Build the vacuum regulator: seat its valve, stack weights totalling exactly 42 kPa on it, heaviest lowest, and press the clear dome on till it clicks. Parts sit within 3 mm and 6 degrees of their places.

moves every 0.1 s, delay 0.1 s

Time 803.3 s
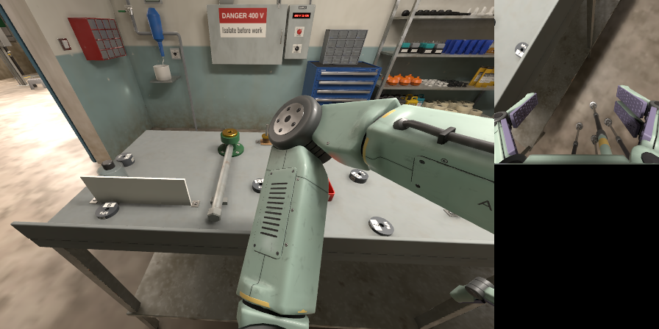C537 R579572257528591529546513412120e526535320

hold
B503497500
B509490500
B517481500
B525472500
B530467500
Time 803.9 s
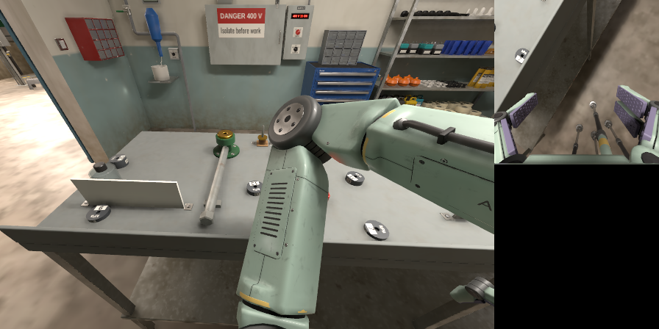C537 R579572257529591529546513412120e525535320

B531465500
B529467500
B525472500
B519480500
B511489501
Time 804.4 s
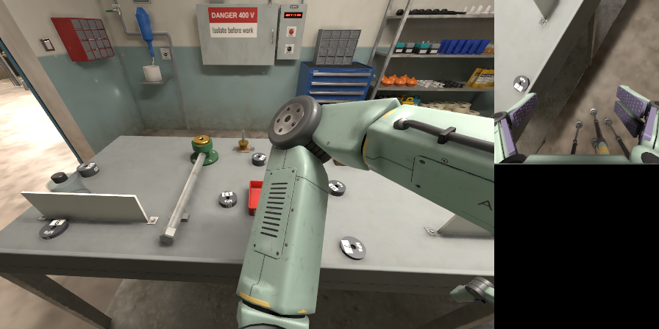C537 R579573257528591529546513412120e524535319

hold
hold
hold
hold
hold
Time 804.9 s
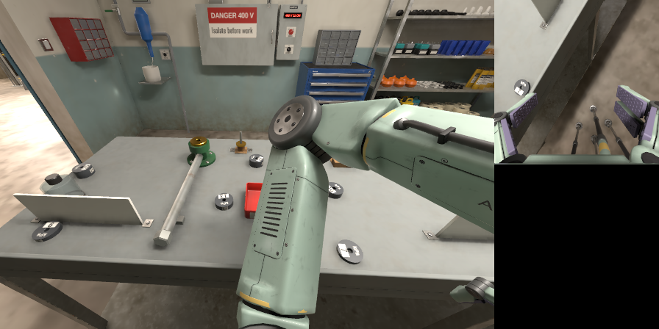C537 R579572257528591529546513412120e526535320

hold
R494496512500496500460
R487492524500491499460
R481489534499487499460e465507510
R479488539499485499460e449499506
R477488543499483499460e436493499
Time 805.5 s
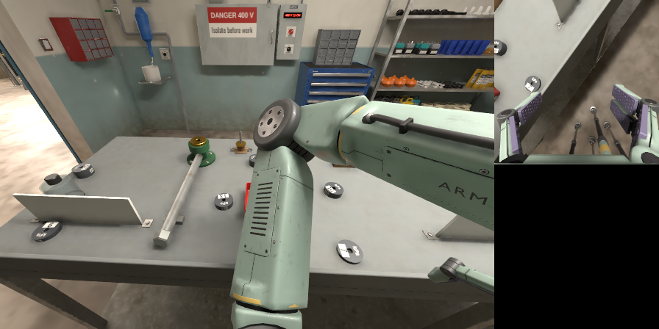C537 R574569266526591531556512418106e517538324

R475488545500482499460e437495496
R474489546500483500460e441498492
R475490547500483500467e445500489
R474490548500482499500e446499484
R474492547500482499500e451499482
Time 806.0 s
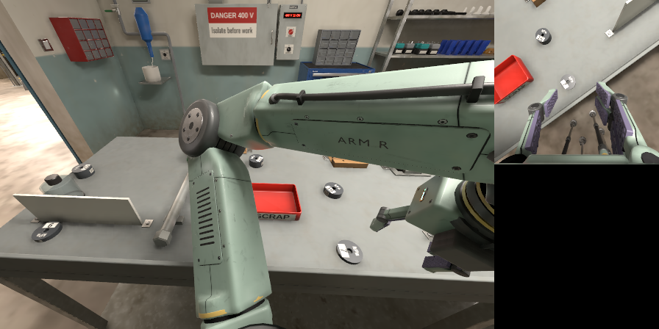C537 R561563291516592537579510440060e484537322

R474493547501482499500e460501483
R475494547501482499500e463497479
R475495548501482499500e468497480
R474496548501482499500e476502486
R475498548501482498500e483507492
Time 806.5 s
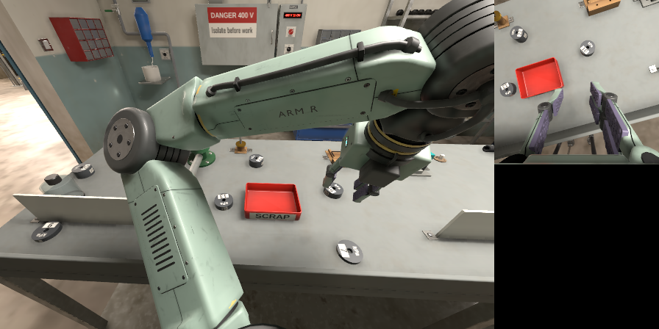C537 R547560317505591540595508469046e462537312

R475499548501482498500e486507494
R475500547501482499500e490504495
R475501547501483499500e493503496
R475503548501483499500e495503498
R475504548502482499500e498502500
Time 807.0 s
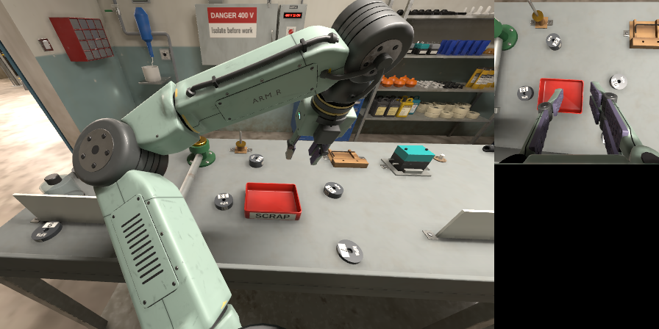C537 R533559343494591540600505503046e454539308

R475505547502482500500e500501501
R475506548502482500500e503502503
R476507548502483499500e505502505
R477509547502483499500e507502507
R476510547502482499500
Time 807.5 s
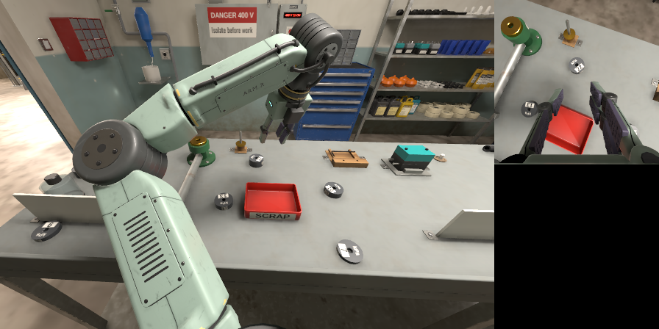C537 R519562369483591537593503535046e455540309

R477511547502483499500
R477512547502483500500
R478513546502483500500
R479513544502488500500e517505513
R481512540502494500500e514505511
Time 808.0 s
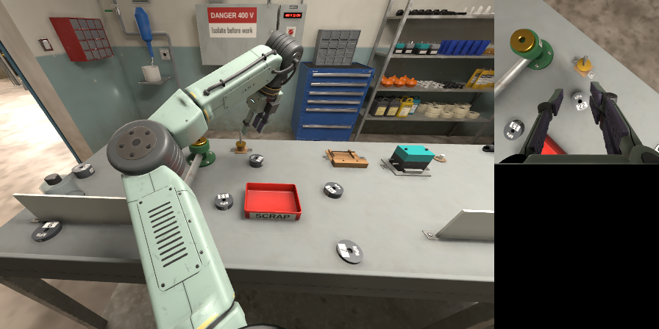C537 R505568394473591531577501564046e462544316

R484511535e512506510
R488510528
R495506516
R500502506
hold
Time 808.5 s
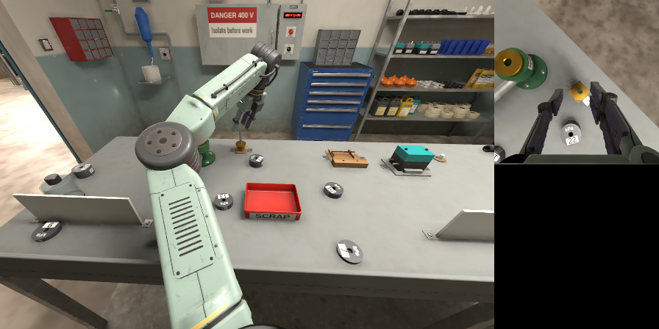C537 R497573410471591530573500569046e467547320

hold
hold
hold
R500512502500500500486
R499523504
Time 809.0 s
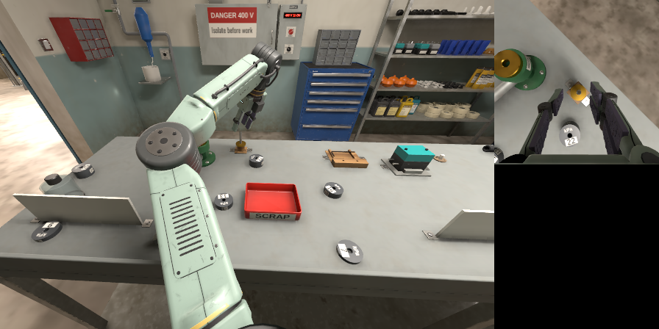C537 R497573411471591531573500568046e467547320

R498528505
R498525505500500500481
R499521504
R499516503
R500509501
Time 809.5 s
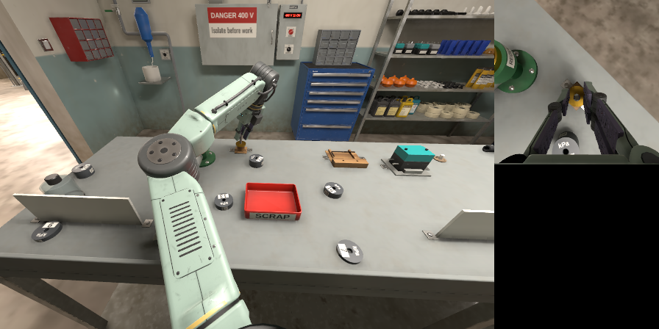C537 R496586413471591531573500568020e465553322

R500503500
hold
R500500500500500500479
hold
hold
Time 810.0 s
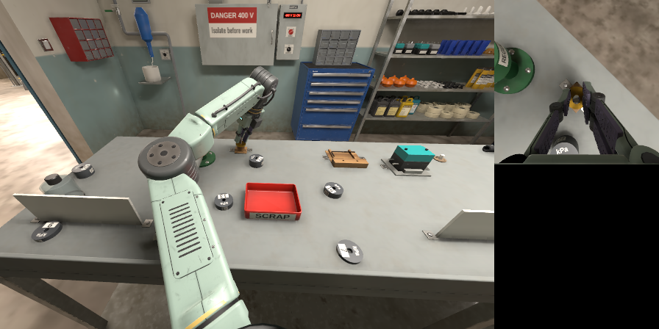C537 R496588413471591531573500568018e464555322

hold
hold
hold
hold
hold
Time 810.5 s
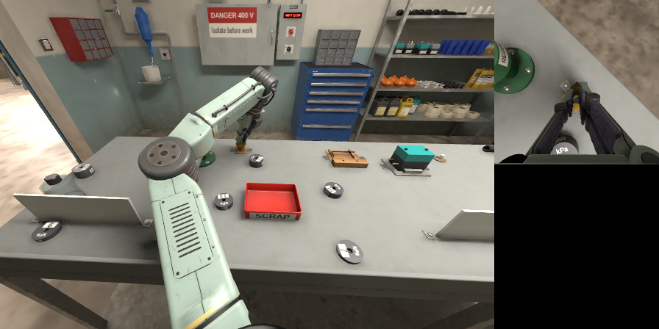C537 R496588413471591531573500568009e465555322

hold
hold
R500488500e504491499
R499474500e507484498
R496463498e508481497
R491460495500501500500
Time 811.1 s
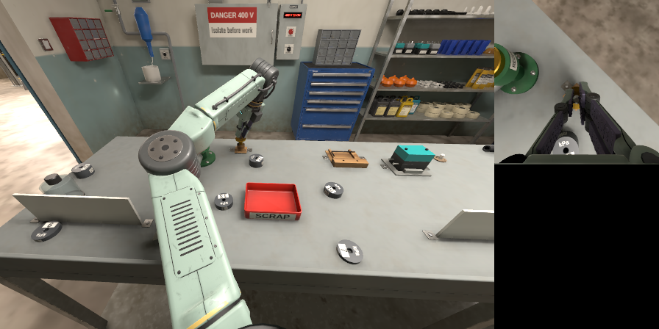C537 R496581413471591531573500568009e466551322

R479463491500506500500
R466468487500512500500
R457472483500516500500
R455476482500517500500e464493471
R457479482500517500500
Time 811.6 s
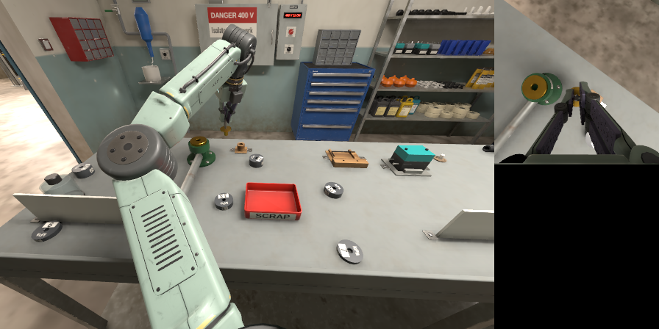C537 R480563407477590536585500553005e457545313

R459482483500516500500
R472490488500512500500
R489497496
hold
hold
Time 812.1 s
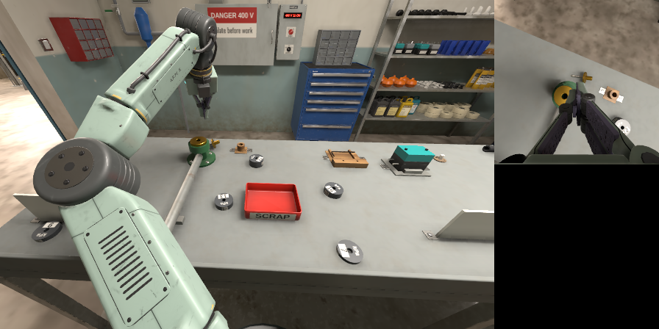C537 R466556401485590540594499535000e445544302

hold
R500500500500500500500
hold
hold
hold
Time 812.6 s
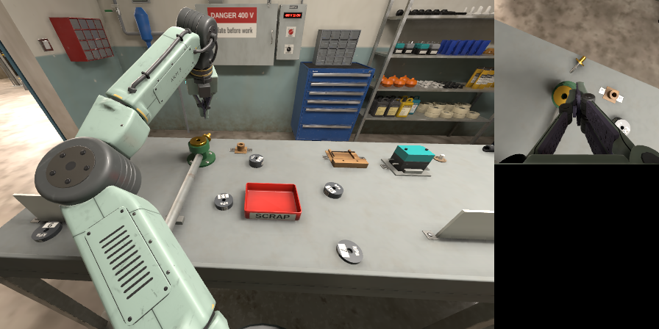C537 R466556401485590540594500535000e445544303

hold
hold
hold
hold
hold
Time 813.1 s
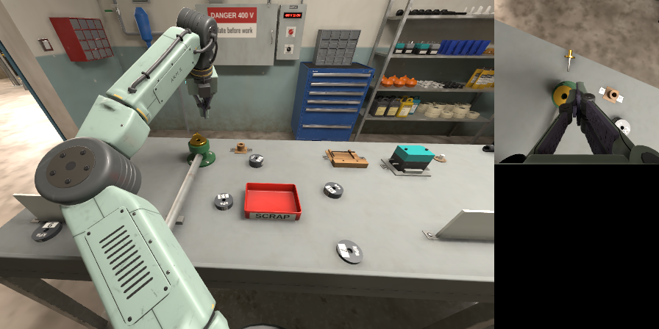C537 R466556401485590540594500535000e445544303

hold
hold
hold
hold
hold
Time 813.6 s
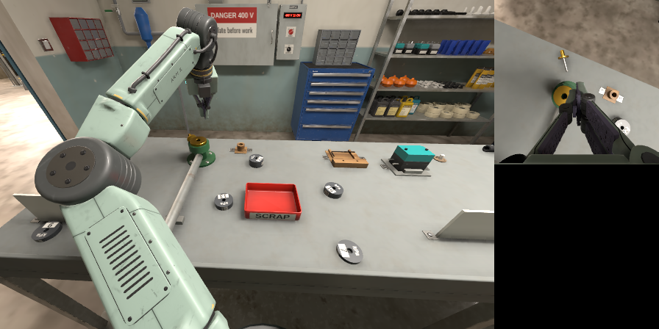C537 R466556401485590540594500535000e445544303

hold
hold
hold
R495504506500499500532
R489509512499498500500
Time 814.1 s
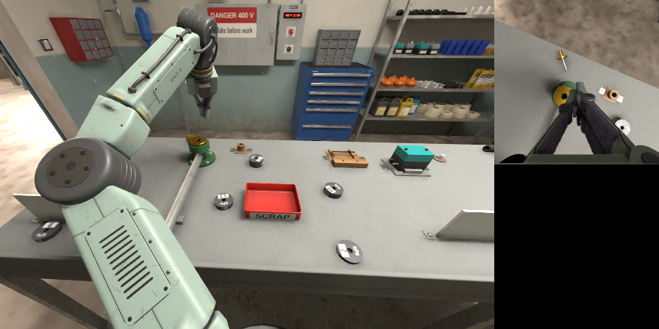C537 R466557401485590540594500535000e445544303

R485517515498495499500
R484523516497491498500
R482529518496490498500
R481534521496491498500
R480535522497491498500
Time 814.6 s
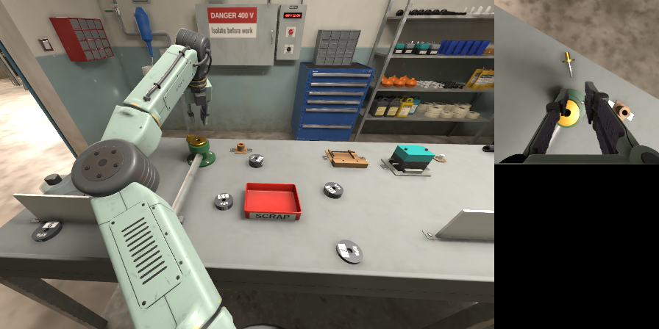C537 R457568410483593533588499547032e449549309

R480534521497491498500
R482529518498492499500
R485526516498493500500
R488521513499495500500
R491516510499496499500
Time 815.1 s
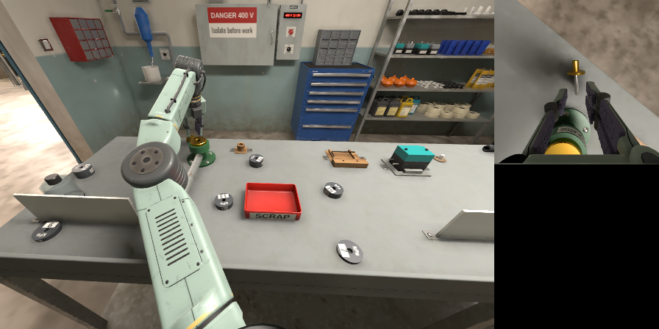C537 R448585420482595525580500560032e459556319

R494509506
hold
hold
hold
hold
